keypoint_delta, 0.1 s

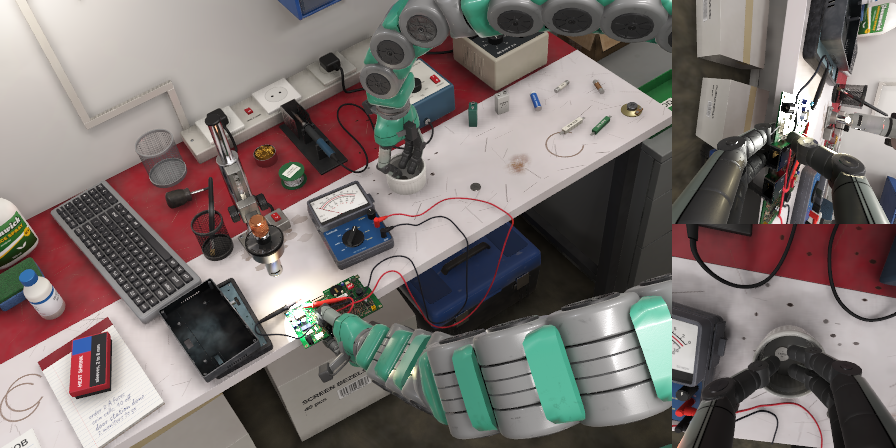R -41 1029 1021, 0 100 0, 73 0 68, 7, tips 0 -13 145, 12 12 147, -12 12 147. L -190 1063 702, -54 54 64, -35 -84 41, 0, tips 0 10 144, 12 -4 147, -12 -4 147. Camera 1069, -12 75 65, 99 16 0

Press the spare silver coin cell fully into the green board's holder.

R501494499496500498503500504t500500500i500500500m500500500 L499500501501502499501502499t500478488i500520489m500520489
